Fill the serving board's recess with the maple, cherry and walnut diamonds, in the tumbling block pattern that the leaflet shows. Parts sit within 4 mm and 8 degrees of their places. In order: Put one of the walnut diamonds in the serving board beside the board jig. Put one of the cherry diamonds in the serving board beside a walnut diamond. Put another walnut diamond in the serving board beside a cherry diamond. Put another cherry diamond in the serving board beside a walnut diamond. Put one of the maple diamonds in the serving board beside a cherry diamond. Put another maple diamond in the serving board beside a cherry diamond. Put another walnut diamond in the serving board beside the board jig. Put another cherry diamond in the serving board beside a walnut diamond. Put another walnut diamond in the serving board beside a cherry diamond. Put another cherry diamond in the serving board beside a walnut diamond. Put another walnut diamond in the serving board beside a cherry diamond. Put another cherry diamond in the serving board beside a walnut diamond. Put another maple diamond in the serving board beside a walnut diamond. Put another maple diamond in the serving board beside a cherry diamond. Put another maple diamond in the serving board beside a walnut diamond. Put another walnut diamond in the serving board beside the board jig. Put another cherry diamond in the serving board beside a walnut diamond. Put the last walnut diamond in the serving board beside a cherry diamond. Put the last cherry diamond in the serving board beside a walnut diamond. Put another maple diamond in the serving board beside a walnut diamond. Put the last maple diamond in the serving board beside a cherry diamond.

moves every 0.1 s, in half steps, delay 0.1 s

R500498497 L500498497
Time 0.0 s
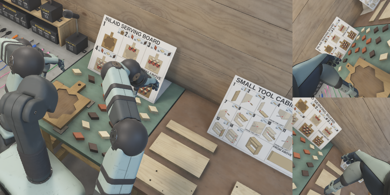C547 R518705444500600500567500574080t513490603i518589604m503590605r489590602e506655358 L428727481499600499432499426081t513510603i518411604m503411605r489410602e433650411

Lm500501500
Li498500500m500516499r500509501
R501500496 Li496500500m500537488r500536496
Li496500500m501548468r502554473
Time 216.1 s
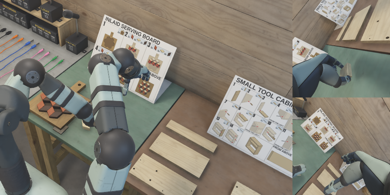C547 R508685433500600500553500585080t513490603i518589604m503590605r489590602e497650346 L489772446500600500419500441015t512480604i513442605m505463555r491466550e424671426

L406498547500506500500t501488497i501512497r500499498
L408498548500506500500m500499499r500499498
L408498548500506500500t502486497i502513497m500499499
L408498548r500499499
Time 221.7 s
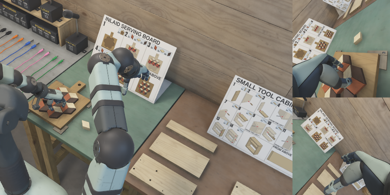C547 R508685434500600500553500585080t513490603i518589604m503590605r489590602e497650346 L428775479500600501411501455024t512486604i512435605m505463562r491466555e368676434

L574482465500516500500
L593492458499520502500
L597498456499520502500
L597502456498520499500
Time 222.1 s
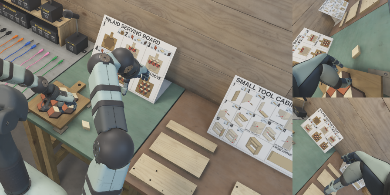C547 R508685434500600500553500585080t513490603i518589604m503590605r489590602e497650346 L446772471499600501406500467024t512486604i512435605m505463562r491466555e381674436

L590502458500520497500
L568500466500516500500
L546498476500510500500
L524498487
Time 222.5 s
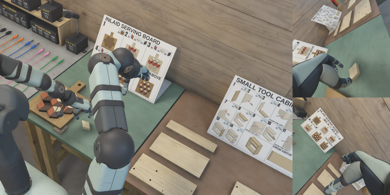C547 R508685434500600500553500585080t513490603i518589604m503590605r489590602e497650346 L461773464500600500403500477024t512486604i512435605m505463562r491466555e392674438

hold
hold
hold
hold
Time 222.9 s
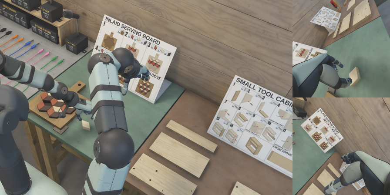C547 R508685434500600500553500585080t513490603i518589604m503590605r489590602e497650346 L462773464500600500403500478024t512486604i512435605m505463562r491466555e393674438

hold
hold
L498498499
hold
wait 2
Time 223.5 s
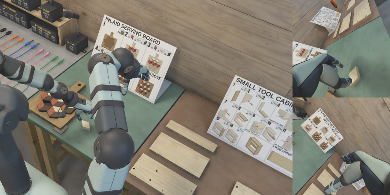C547 R508685434500600500553500585080t513490603i518589604m503590605r489590602e497650346 L461773464500600500403500478024t512486604i512435605m505463562r491466555e392674438

L500510497
L498522496
L497534495
L498540496e506530521
L498538496
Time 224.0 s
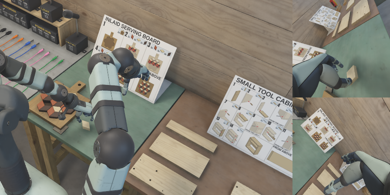C547 R508685434500600500553500585080t513490603i518589604m503590605r489590602e497650346 L461778463500600500403500478024t512486604i512435605m505463562r491466555e394678441

L500528497
L501514496
hold
hold
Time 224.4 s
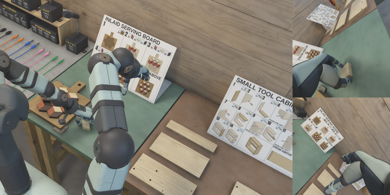C547 R508685434500600500553500585080t513490603i518589604m503590605r489590602e497650346 L461784463500600500403500478024t512486604i512435605m505463562r491466555e395681442

hold
Lt500498500i500502500
Lt500495500i500505500
hold
Lt500496500i500505500
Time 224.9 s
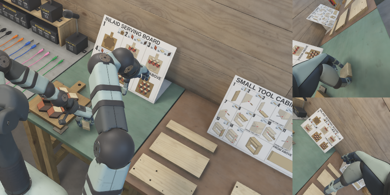C547 R508685434500600500553500585080t513490603i518589604m503590605r489590602e497650346 L461783463500600500403500478019t512482604i512439605m505463562r491466555e395681442

Lt500496500i500504500
Li501504499
Lt501492498i502509498m500500498r500500498
Lt501487496i502514496m500500497
L500496497r500500497
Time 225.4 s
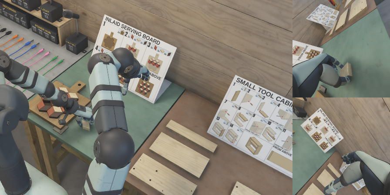C547 R508685434500600500553500585080t513490603i518589604m503590605r489590602e497650346 L461783463500600500403500478015t513480604i513442605m505463560r491466554e395681442

L500482497t501486497i501514497m500500497
L497464500m500500497r500500498
L479448509500496500500r500500498
L456442518500490500500i502514496m500500497r500500498
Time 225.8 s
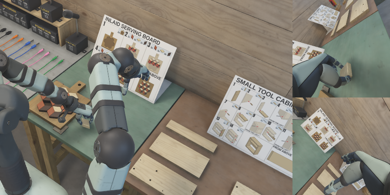C547 R508685434500600500553500585080t513490603i518589604m503590605r489590602e497650346 L459777464500600500403500477015t513480604i512442605m506463557r491466552e392677440

L432460532500486500500
L414484540500486500500t501488497i502513496m500500498r500499498
L406498547500486500500i502512497m500500498r500499498
L405498548502486501500
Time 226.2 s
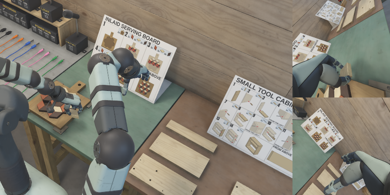C547 R508685434500600500553500585080t513490603i518589604m503590605r489590602e497650346 L443772473501600500406501467015t513480604i512442605m506463554r491465549e378675436

L405498548502486501500t501486497i502513497m500499498r500499498
L407496545502486501500e442516488
L410498542499486502500
L415500539499488502500
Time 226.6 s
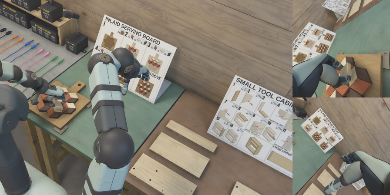C547 R508685434500600500553500585080t513490603i518589604m503590605r489590602e498650346 L423772483500600500409500458015t513480604i512442605m506462552r491464547e365677434

L437506531502490501500
L462512518502494501500t501488497r500499499
L484510507500496500500i502512497
Lt501489497
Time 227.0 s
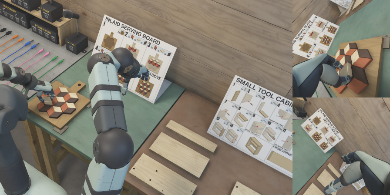C547 R508685434500600500553500585080t513490603i518589604m503590605r489590602e498650346 L414775488500600500412500453015t513480604i512442605m506462552r491464547e361680433

hold
L501498496502500501500t501488497
Lt501487497i502513496
Li502514496
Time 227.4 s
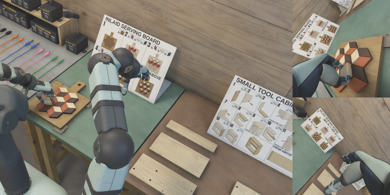C547 R508685434500600500553500585080t513490603i518589604m503590605r489590602e498650346 L414775488500600500412500453016t513480604i513442605m506462552r491463546e361680433

hold
Lt501486497
hold
L503496497
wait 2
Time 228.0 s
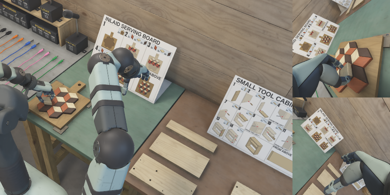C547 R508685434500600500553500585080t513490603i518589604m503590605r489590602e498650346 L414775488500600500412500453016t513480604i513442605m506462552r491463546e362679433

L500498497
hold
L500500497
L500502497500498500500
L500504497
L500508497
L501510498
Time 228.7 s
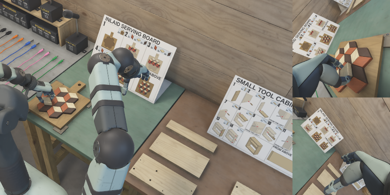C547 R508685434500600500553500585080t513490603i518589604m503590605r489590602e498650346 L414776488500600500412500452016t513480604i513442605m506462552r491463546e362680434

L501510498
L501508496
hold
hold
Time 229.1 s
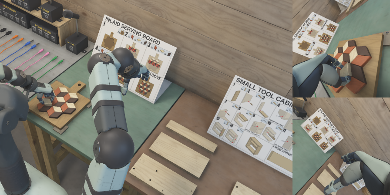C547 R508685434500600500553500585080t513490603i518589604m503590605r489590602e498650346 L414778488500600500412500452016t513480604i513442605m506462552r491463546e362681435

Lt502486497i501513497
hold
Lt501493499i500507499
Lt499500500i501500500
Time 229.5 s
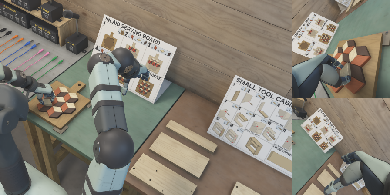C547 R508685434500600500553500585080t513490603i518589604m503590605r489590602e498650346 L414778488500600500412500452015t513480604i512442605m506462552r491463546e362681435

Lt500501500
Lt500501500i501500500
Lt500501500i500500499
Lt500501500i500499500
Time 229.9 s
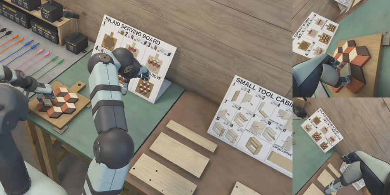C547 R508685434500600500553500585080t513490603i518589604m503590605r489590602e498650346 L414778488500600500412500452018t513482605i513440606m506462552r491463546e362681435

Lt500504500i500495500
Lt500504500
Li500497500m500501502r500501502
Lm500501505r500502505
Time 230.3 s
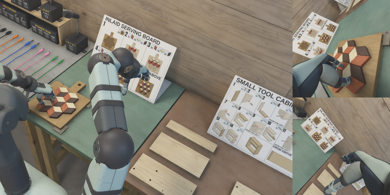C547 R508685434500600500553500585080t513490603i518589604m503590605r489590602e498650346 L414778488500600500412500452024t513485605i513436605m506462552r491463546e362681435

Lm500500506r500502506
Lm500500505r500502506
Lm500500505r500501504
Lm500501504r500500503
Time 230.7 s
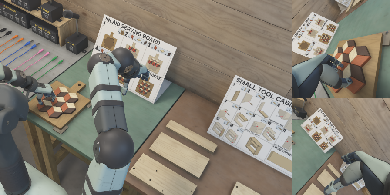C547 R508685434500600500553500585080t513490603i518589604m503590605r489590602e498650346 L414778488500600500412500452024t513486605i513436605m506463559r491466553e362681435

hold
L500492497t500503500i499496500
L500480497t500506500i499493500
L501464498503498500500t500509500i500490500
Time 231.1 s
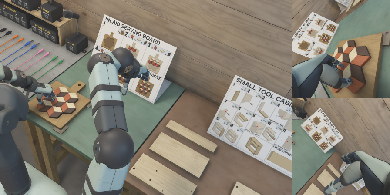C547 R508685434500600500553500585080t513490603i518589604m503590605r489590602e498650346 L414777488500600500412500452026t513487605i513434605m506464562r491466555e362680434

L503448497500494500500t500511500i500489500
L509436492500490500500t500512500i500489500
L520428485500488500500t500512500i500489500
L532428480500486500500t500512499i500489499
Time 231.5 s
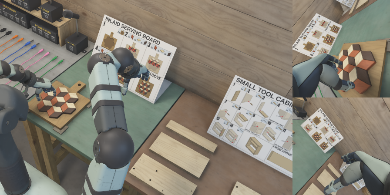C547 R508685434500600500553500585080t513490603i518589604m503590605r489590602e498650346 L415766487500600501415500448045t513500605i512421606m506464562r491466555e362673428

L546436473500486500500t500509498i500492498
L555446468500486500500
L562454466500486500500e531468482
L562460466500486500500t500501500
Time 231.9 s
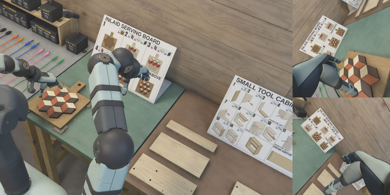C547 R508685434500600500553500585080t513490603i518589604m503590605r489590602e497650346 L425753482500600501421500439059t513510603i513413605m506464562r491466555e367664422

L555466468500488500500
L545472475500490500500
L532478480500492500500
L520486485
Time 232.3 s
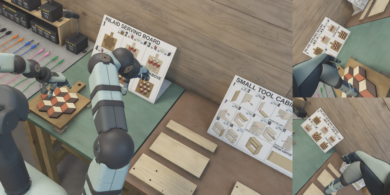C547 R508685434500600500553500585080t513490603i518589604m503590605r489590602e497650346 L436747476500600501426500432060t513511603i513413605m506464562r491466555e373659419

hold
hold
hold
hold
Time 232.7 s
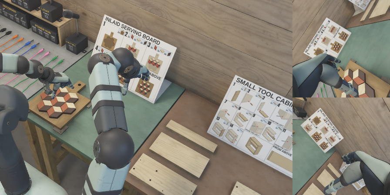C547 R508685434500600500553500585080t513490603i518589604m503590605r489590602e497650346 L437746475500600501427500432060t513511603i513413605m506464562r491466555e374659418

hold
hold
hold
hold
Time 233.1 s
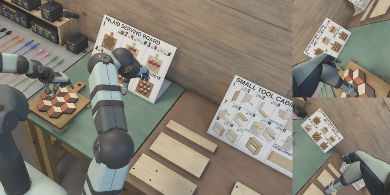C547 R508685434500600500553500585080t513490603i518589604m503590605r489590602e497650346 L437746475500600501427500432060t513511603i513413605m506464562r491466555e374659418

hold
hold
hold
hold
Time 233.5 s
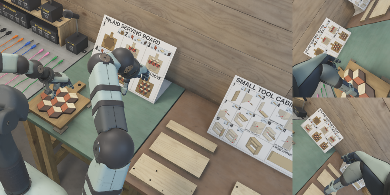C547 R508685434500600500553500585080t513490603i518589604m503590605r489590602e497650346 L437746475500600501427500432060t513511603i513413605m506464562r491466555e374659418

done
